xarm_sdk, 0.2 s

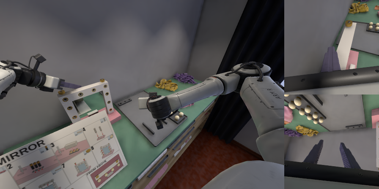R 527 -310 234, 78 -38 -50, 44 90 0, 56. L 762 25 294, 48 -63 -61, -80 -61 0, 0. Base. Head -30 33. Camera 146 -45 567, 73 -42 -54, -50 -87 0
right.set_servo_cartesian([526.6, -309.8, 234.0, -179.6, 60.0, 154.5])
right.set_gripper_position(370)
left.set_servo_cartesian([762.2, 25.3, 294.2, 179.8, -52.6, -52.5])
left.set_gripper_position(0)
base.move(0.0, 0.0, 0.0)
head.move(-30.0, 33.1)

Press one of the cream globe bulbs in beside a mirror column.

right.set_servo_cartesian([527.4, -309.6, 233.9, -179.5, 59.9, 154.5])
left.set_servo_cartesian([761.1, 27.1, 279.4, 179.3, -51.7, -52.3])
